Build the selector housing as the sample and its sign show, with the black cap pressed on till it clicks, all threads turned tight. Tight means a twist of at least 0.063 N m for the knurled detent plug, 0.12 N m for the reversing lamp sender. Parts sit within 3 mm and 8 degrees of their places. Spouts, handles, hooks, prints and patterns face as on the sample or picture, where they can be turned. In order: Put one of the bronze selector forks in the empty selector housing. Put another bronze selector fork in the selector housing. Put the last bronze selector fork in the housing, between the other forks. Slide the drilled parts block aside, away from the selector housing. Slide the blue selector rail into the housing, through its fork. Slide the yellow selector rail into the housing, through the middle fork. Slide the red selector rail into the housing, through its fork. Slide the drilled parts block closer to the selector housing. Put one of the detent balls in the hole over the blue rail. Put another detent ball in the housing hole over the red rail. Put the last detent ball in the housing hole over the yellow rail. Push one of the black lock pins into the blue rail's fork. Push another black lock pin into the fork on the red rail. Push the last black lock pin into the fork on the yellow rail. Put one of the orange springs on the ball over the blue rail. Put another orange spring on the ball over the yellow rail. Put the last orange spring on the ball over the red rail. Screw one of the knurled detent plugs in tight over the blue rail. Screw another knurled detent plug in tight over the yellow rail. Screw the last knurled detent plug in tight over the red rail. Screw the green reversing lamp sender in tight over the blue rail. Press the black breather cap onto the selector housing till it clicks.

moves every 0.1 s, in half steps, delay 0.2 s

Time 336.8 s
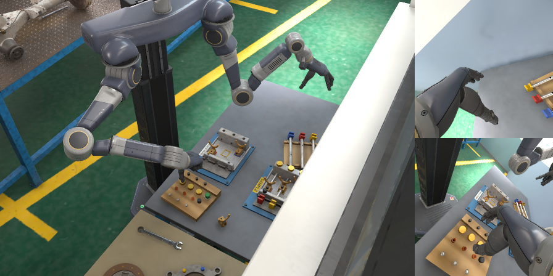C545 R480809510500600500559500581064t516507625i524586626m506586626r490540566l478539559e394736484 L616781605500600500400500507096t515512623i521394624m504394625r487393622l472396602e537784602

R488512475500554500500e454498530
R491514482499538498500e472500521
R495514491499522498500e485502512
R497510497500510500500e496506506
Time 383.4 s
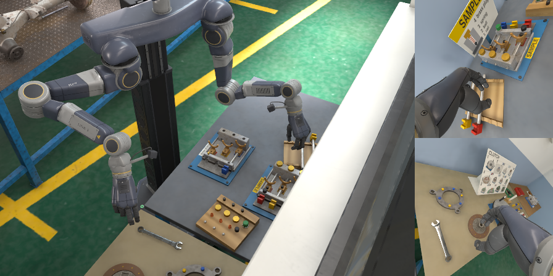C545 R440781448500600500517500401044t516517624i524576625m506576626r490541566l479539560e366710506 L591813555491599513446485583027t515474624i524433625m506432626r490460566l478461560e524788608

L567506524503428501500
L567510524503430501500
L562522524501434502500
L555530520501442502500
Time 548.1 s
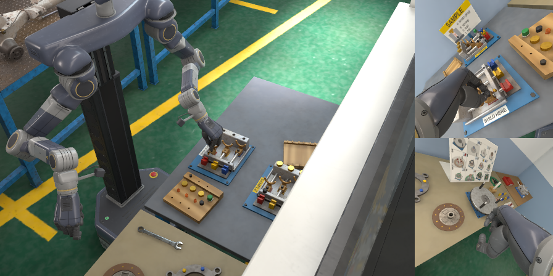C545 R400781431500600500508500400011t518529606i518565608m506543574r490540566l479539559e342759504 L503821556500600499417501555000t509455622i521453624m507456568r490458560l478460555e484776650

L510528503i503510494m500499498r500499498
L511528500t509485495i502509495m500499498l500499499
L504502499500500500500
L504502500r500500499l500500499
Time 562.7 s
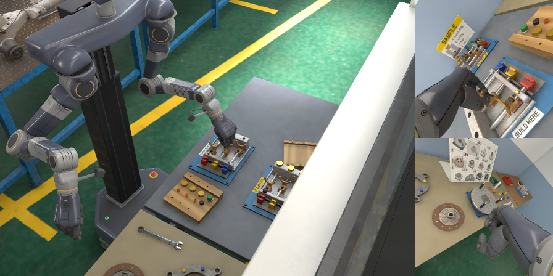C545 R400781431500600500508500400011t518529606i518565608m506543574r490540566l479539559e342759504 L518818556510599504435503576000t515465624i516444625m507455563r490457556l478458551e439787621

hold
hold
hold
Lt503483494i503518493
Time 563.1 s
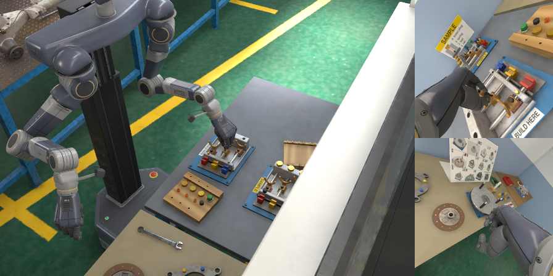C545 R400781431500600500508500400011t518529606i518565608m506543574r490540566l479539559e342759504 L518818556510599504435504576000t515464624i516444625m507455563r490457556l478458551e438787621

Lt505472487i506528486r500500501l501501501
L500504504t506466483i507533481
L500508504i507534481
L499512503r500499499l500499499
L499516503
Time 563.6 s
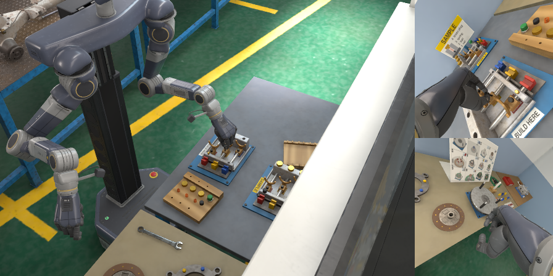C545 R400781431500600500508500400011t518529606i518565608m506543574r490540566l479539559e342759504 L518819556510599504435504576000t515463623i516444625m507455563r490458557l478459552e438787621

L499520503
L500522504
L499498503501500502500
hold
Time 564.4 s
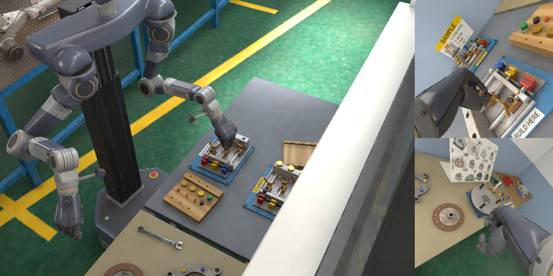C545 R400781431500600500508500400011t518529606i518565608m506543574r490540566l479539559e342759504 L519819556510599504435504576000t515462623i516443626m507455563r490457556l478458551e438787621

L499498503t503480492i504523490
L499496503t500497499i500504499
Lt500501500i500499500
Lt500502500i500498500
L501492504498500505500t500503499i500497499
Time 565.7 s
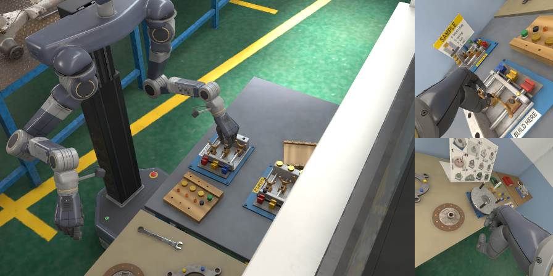C545 R400781431500600500508500400011t518529606i518565608m506543574r490540566l479539559e342759504 L518816556500600500435500576010t515471624i515435625m506456569r490459561l478461556e444788621

Lt500496500i500505500
Lt500497500i500505500
Lt500497500i500505500
Lt500497500i500505500
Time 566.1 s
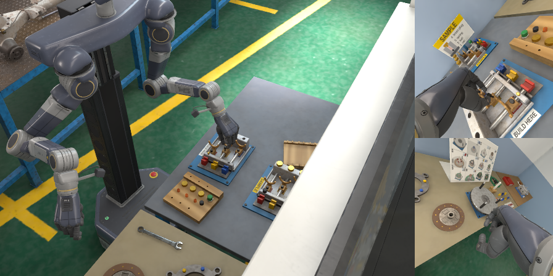C545 R400781431500600500508500400011t518529606i518565608m506543574r490540566l479539559e342759504 L519816556500600500435500576004t515467624i515439625m506457574r490460566l479461559e444788621

Lt500496500i501506500
Li501506499
Lt500496500i501504499
Lt500496500
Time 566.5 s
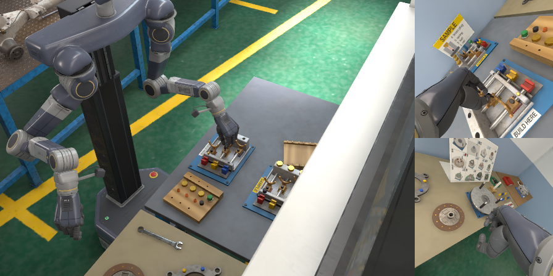C545 R400781431500600500508500400011t518529606i518565608m506543574r490540566l479539559e341759504 L519816556500600500435500576000t515463624i516445626m506456574r490460566l479460559e444788621

Lt500496500i500501500
Lt500497499i500503499r500500499
Lt501496498i501506498m500500498r500500497l500500499
Lt501496498i501506498m500500497l500500497
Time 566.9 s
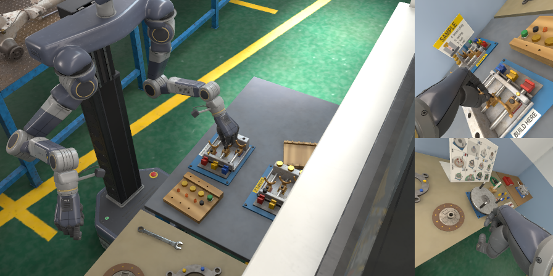C545 R400781431500600500508500400011t518529606i518565608m506543574r490540566l479539559e342759504 L519816556500600500435500576000t515460625i517447626m506456574r490460566l479461559e444788621

L499504503m500500497r500500497
L499508503m500500497r500500497l500500498
L499510503m500500497r500499498
L499512503t501494498i501506498
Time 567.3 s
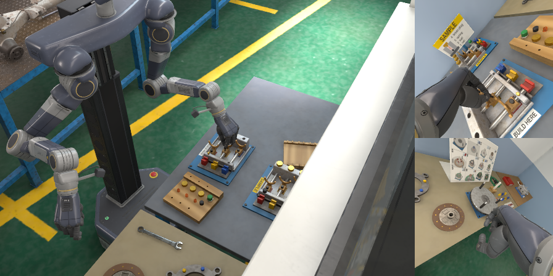C545 R400781431500600500508500400011t518529606i518565608m506543574r490540566l479539559e342759504 L518817556500600500435500576000t515460624i517449625m506456571r490460563l479460556e444788621

L500514504t501489496i502511496r500499499l500499499
L500518504t502485495i503514494m500500497r500499497l501499498
L500522504l501499498
L500526504i500514494m500500497r500499497l500499498
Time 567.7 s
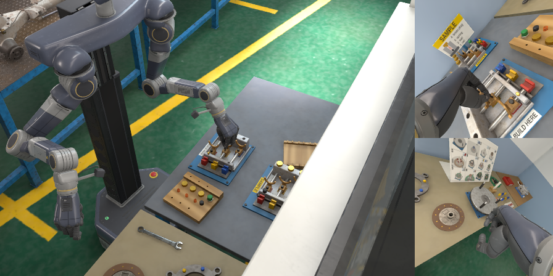C545 R400781431500600500508500400011t518529606i518565608m506543574r490540566l479539559e342759504 L519817556501600499435501576000t515460624i518450625m506456568r490459561l478460555e443788621

L498526505m500499497r500499497l500500498
L501500502500500500500t502492497i495509496l500500498
L503496501501500502500t503496499l500499498
Lr499499499
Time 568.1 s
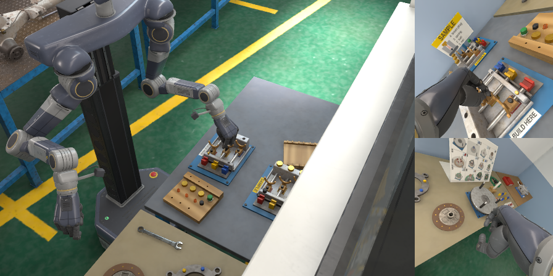C545 R400781431500600500508500400011t518529606i518565608m506543574r490540566l479539559e342759504 L518819556501600499435501576000t513449620i522456623m506456564r490458557l478459552e442787621

Li501507497m500500499
L499500503
Lt508502502i500497501m500500502r500501502l501501501
Lm500501504r500502504l501502503
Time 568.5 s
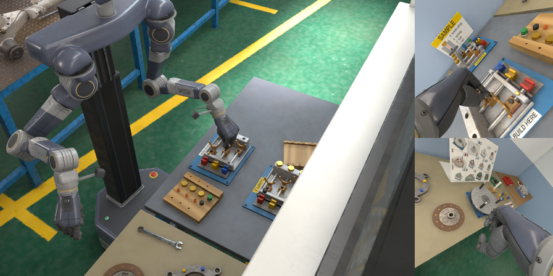C545 R400781431500600500508500400011t518529606i518565608m506543574r490540566l479539559e342759504 L519819556500600500435500576000t508451621i518457623m506455563r490457556l478458551e443788621

Lt507503503i499495502m500501505r500502505l501502504
Lt507501501i500497501m500501504
L499496503m500500502r500500501
L499490503t507500501
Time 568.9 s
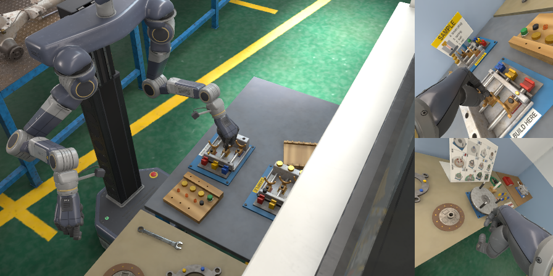C545 R400781431500600500508500400011t518529606i518565608m506543574r490540566l479539559e342759504 L519819556500600500435500576000t508453622i518456623m506456567r490459560l479460554e443788621

L501488502t507495499i500503499m500500499
L501492502t508491497i501509496m500500497r500499498l500499498
Li501509496r500499497
Lm500500497l500499498
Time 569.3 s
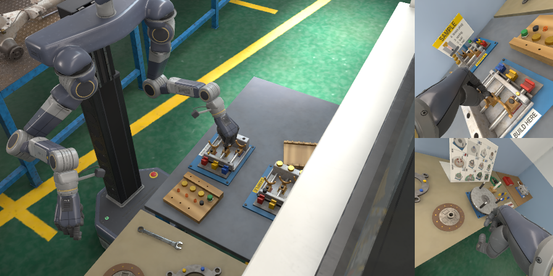C545 R400781431500600500508500400011t518529606i518565608m506543574r490540566l479539559e342759504 L519817556500600500435500576000t508452622i518455623m506456568r490459561l479460555e443788621

Lm500500497r500499497l500499498
Lm500499497
Lt507496499i501504498m500500498
L499498503t507499500i501500500m500501500
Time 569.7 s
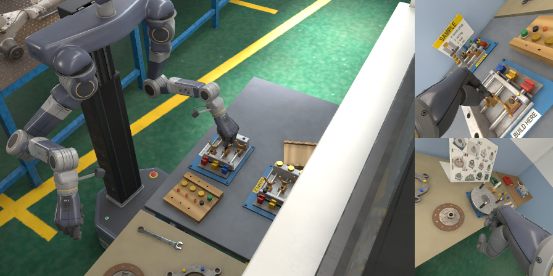C545 R400781431500600500508500400011t518529606i518565608m506543574r490540566l479539559e341759504 L519817556500600500435500576000t508451621i519456623m506456564r490457557l478459552e443788621

L499496503t506510502i500491503m500501505r500501502l500500502
Lt505519502i498481503m500501509r500501505l500501504
Lt504520503i498479503m500500506r500502509l501502507
Lt504517503m500500506
Li498493500l501501503
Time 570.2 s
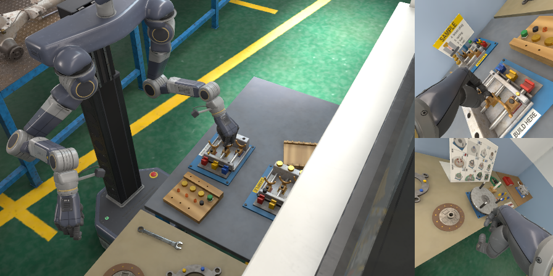C545 R400781431500600500508500400011t518529606i518565608m506543574r490540566l479539559e342759504 L518816556500600500435500576000t509456621i519453623m506457568r490458559l478459553e443788621

Lt501502500l500500501
Ll500500501
hold
L501500502503500503500i499500500
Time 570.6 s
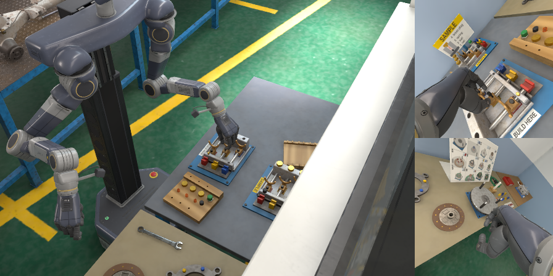C545 R400781431500600500508500400011t518529606i518565608m506543574r490540566l479539559e342759504 L518816556500600500435500576011t514472624i516435626m506457574r490459566l478461559e444788621

L502500499510498505500t501500501
L504502494517494504500
L505504490522492507500
L503508492520492507500
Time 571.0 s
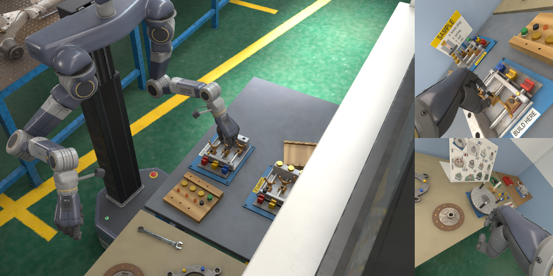C545 R400781431500600500508500400011t518529606i518565608m506543574r490540566l479539559e342759504 L519817556498600505434495575012t514472624i516434626m506457574r490459566l478461560e447788621

L501510497515494505500
L499512503508496503500
L499512503
L499508503
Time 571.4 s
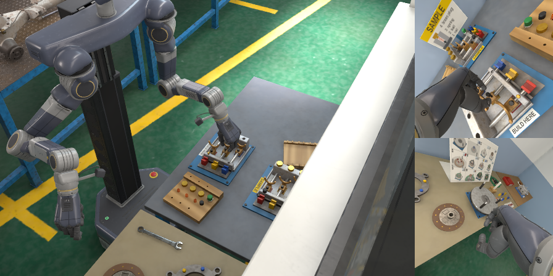C545 R400781431500600500508500400011t518529606i518565608m506543574r490540566l479539559e341759504 L519819555493598518431482570012t515472625i516434626m506457574r490459566l478461560e459789621

hold
hold
L501500504t500497500i500503500
Lt500494500i500506500
L499500503t500494500i500506500
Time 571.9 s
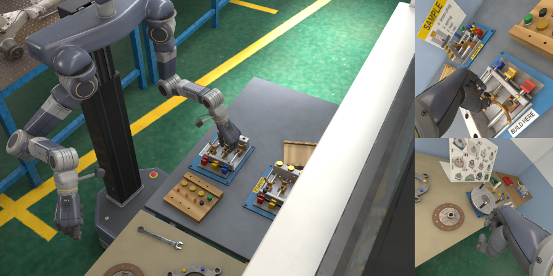C545 R400781431500600500508500400011t518529606i518565608m506543574r490540566l479539559e341759504 L519820555493598518430482569012t515472625i516434626m506457574r490459566l478461560e459789621

Lt500494500i500507500
Lt500494500i501507500
Lt500498500i501507500
Lt501494498i501507498
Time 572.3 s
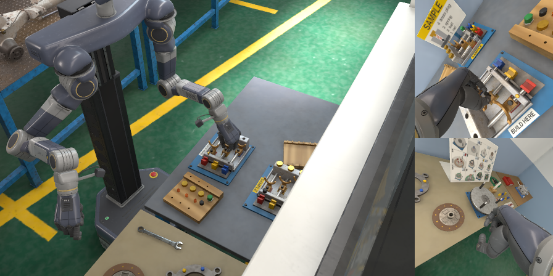C545 R400781431500600500508500400011t518529606i518565608m506543574r490540566l479539559e341759504 L519820555493598518430482569002t515465625i516441626m506457574r490459566l478461560e459789621

Lt501487495i502513494m500500497r500500497l501500498
Lt502481492i503518491
L500498504495500498500i503517493m500500497r500500497l501500497
L498496505490500495500t502481493i503518493m500500497r500500497
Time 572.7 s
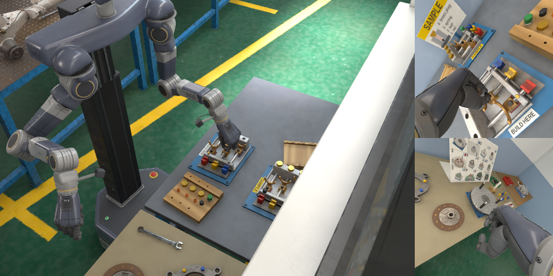C545 R400781431500600500508500400011t518529606i518565608m506543574r490540566l479539559e341759504 L519820555493598518430482569000t515465625i516444626m506457573r490459564l479461558e459789621

L495496508482500492500m500500497l501500498
L494496513474500488500t502482494m500500497r500500497l500500498
L494496513476500488500
L497498510481500490500m500500497r500499497l500500498
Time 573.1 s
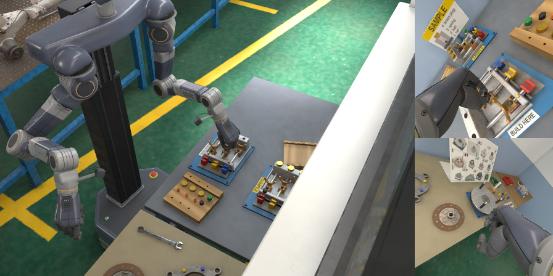C545 R400781431500600500508500400011t518529606i518565608m506543574r490540566l479539559e341759504 L519820555496599511430489571000t515464624i516443626m506456569r490460561l479461556e451789622

L498498507489500493500
Lm500500497r500499498l500499498
hold
Lm500499497r499499498l500499498
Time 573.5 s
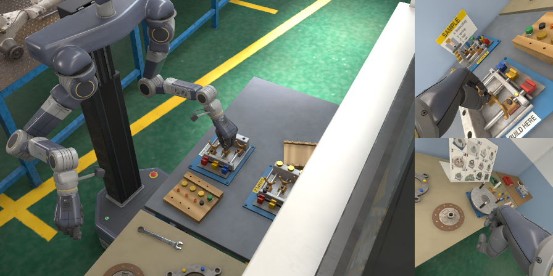C545 R400781431500600500508500400011t518529606i518565608m506543574r490540566l479539559e341759504 L518820556503600497430504571000t515463624i516443626m506456566r490459558l479460553e438787621

hold
hold
hold
hold
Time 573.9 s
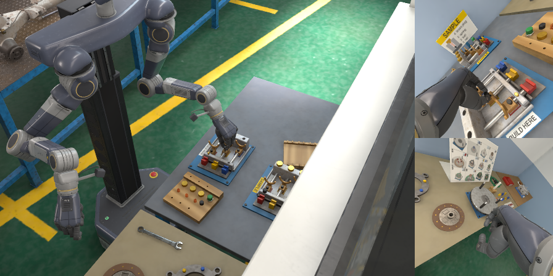C545 R400781431500600500508500400011t518529606i518565608m506543574r490540566l479539559e342759504 L518820556503600497430505571000t515464624i516443626m507455563r490458556l478459551e437786621

hold
L501496502
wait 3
Lt503481493i504520492r500499500l500499500
Lt505469486i507531484m500500501
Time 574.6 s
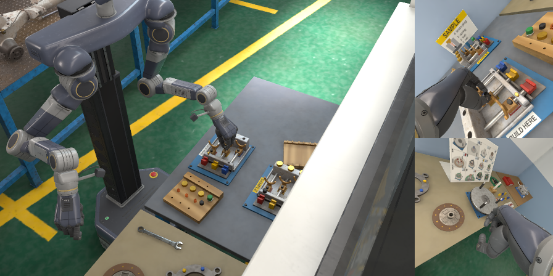C545 R400781431500600500508500400011t518529606i518565608m506543574r490540566l479539559e342759504 L518820556503600497430504571000t515464624i516443626m507455563r490458556l478459551e438787621

L499498503t507459476i507541473
L499500503
Lt511466483i506534481m500500499r500499499
L500502504t512474489i505527487m500499498r500499498l500499499
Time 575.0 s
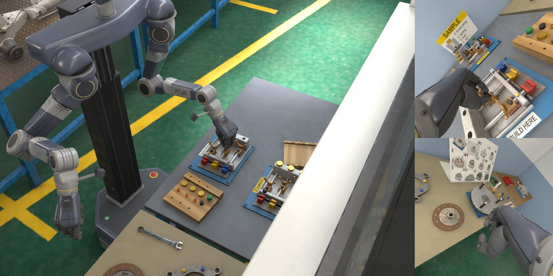C545 R400781431500600500508500400011t518529606i518565608m506543574r490540566l479539559e341759504 L518820556503600497430505571000t510462624i517445626m507455564r490457556l478458551e438786621

L500506504t512480492i503522490
L500510504t512474489i505526487r500500499
L500512504t512470486i506530484r500500501l501501500
L499516503t512466483i506534481m500501501
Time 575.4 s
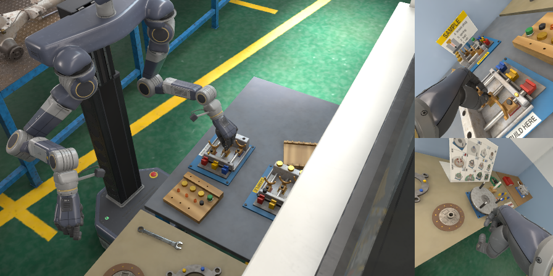C545 R400781431500600500508500400011t518529606i518565608m506543574r490540566l479539559e341759504 L518820556504600497430505571000t511463624i516444626m507454562r490456555l477457550e437786621

L499520503t513462479i508537477
L497522503501500502500t513459476i509540474
L497524503t513458475i509540473
hold
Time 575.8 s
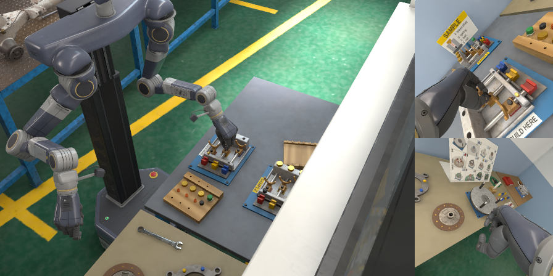C545 R400781431500600500508500400011t518529606i518565608m506543574r490540566l479539559e342759504 L519821556504600496430506571000t512462624i517444626m507455563r490457556l478458550e437786621

Lt514459476
hold
hold
L500506504
L500498504
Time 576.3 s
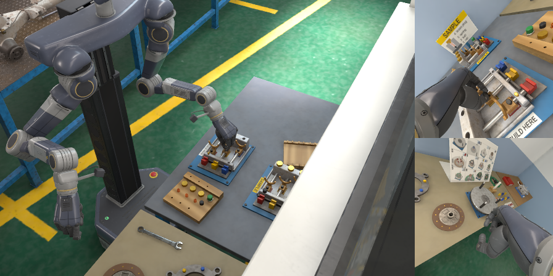C545 R400781431500600500508500400011t518529606i518565608m506543574r490540566l479539559e342759504 L519821556504600496430506571000t512462624i517444626m507455563r490457556l478458550e437786621

L499498503
L496498501t511468484i506532482
L494496502t504488496i502512496
Lt500501500i500499500
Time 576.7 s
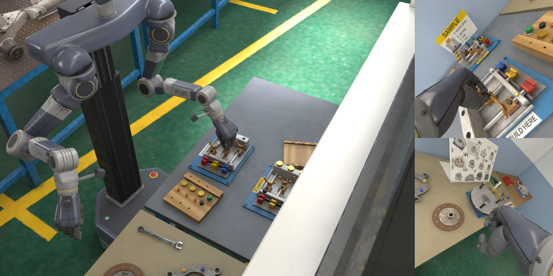C545 R400781431500600500508500400011t518529606i518565608m506543574r490540566l479539559e342759504 L519821556503600497430505571000t513462624i517444626m507455563r490457556l478458550e437787621

Lt499502500i499498500
L501496502t499502499i499497499
L501490502t500503499i500497499
L501484504501500502500t501506500i499494499m500501505r500502504l501502502
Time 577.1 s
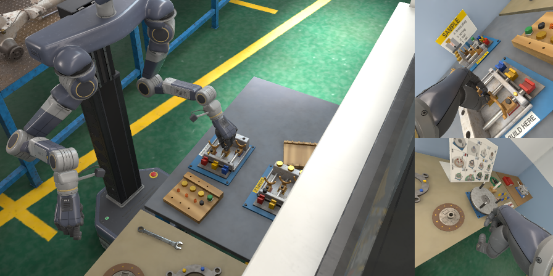C545 R400781431500600500508500400011t518529606i518565608m506543574r490540566l479539559e341759504 L518821556503600497430505571001t512464624i516441626m507455563r490457556l478458550e437786621

L501482504503500503500t502505501i499495500m500501504r500501503l501502505
L501484502i499498500m500501507r500502506l500501504
L501490502501500502500m500500504r500501504l500501506
Lt501500500m500499504r500500504
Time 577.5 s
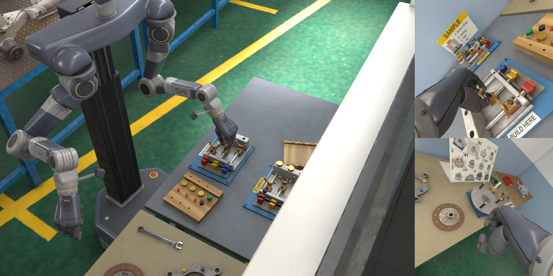C545 R400781431500600500508500400011t518529606i518565608m506543574r490540566l479539559e342759504 L518818557502600498430503571009t513469624i516436625m507456566r490458559l479460553e439787621

Lt501500500m500500502r500500502l501500504
Lt501495500i500503500m499500504r500501503
Li500504500
Lt500495500i500504500m500500502
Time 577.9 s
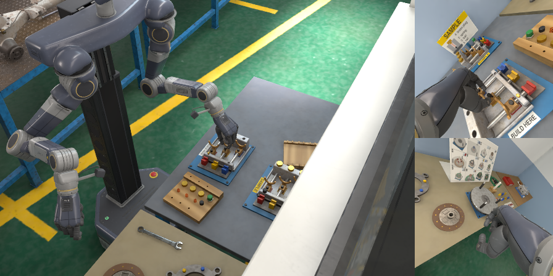C545 R400781431500600500508500400011t518529606i518565608m506543574r490540566l479539559e342759504 L518817556501600498430502571009t515470624i515436625m507456572r490459564l479461559e441787621

Lt500496500i501504500r500500501
Lt500496500i501504500
Lt500496500i500504500
Lt500496500i500504500
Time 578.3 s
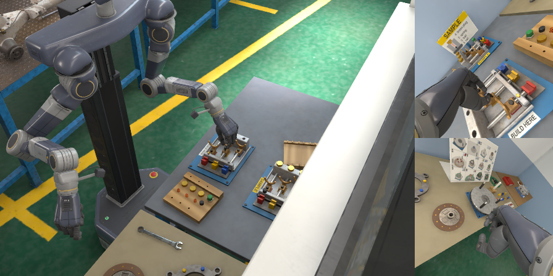C545 R400781431500600500508500400011t518529606i518565608m506543574r490540566l479539559e342759504 L518817556501600498430502571002t515465624i516440625m506456574r490460566l479461560e441787621

Lt500496500i500504500
Lt500496500i501505500
Lt500498500
Lt501488496i502511496m500500499r500500499l500500499
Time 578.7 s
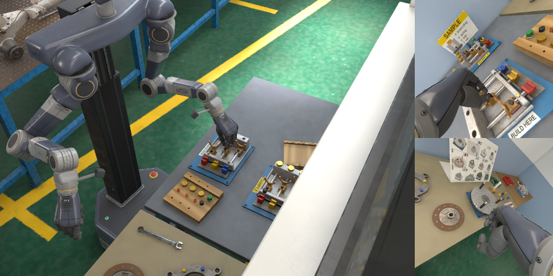C545 R400781431500600500508500400011t518529606i518565608m506543574r490540566l479539559e342759504 L518817556501600498430502571000t515460624i516445626m506456574r490460566l479461560e441787621

Lt503473488i505525487m500500497r500500497l500500497
Lt502480492i503518492l501500497
Lt501489496i501509496m500500497r500500497
Lt501497498i501502499m500500497r500500497l501500498
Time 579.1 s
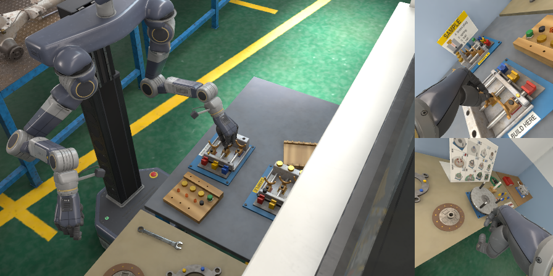C545 R400781431500600500508500400011t518529606i518565608m506543574r490540566l479539559e342759504 L518817556501600498430502571000t515458624i517448625m506456573r490460565l479461559e441787621

Li501502499m500500497r500500497l500500498
L501504502m500500497l500500498
L501506504r500499499l500499499
L500508504t500497499
